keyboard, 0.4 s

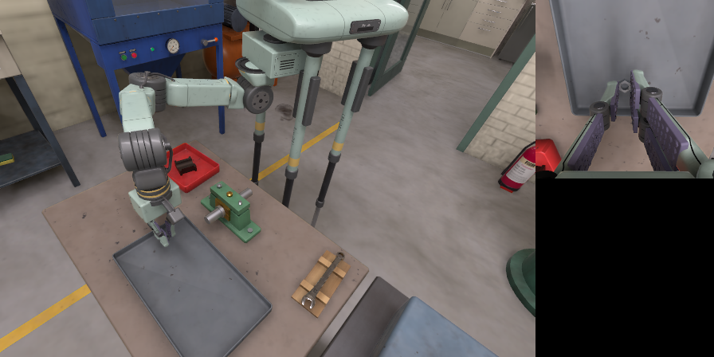R -194 564 390, 0 100 -1, -69 -1 -72, 12. Base. Camera 620, 6 69 73, 100 -8 0

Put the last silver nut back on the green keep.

> d40 r24 w16 q36 x4
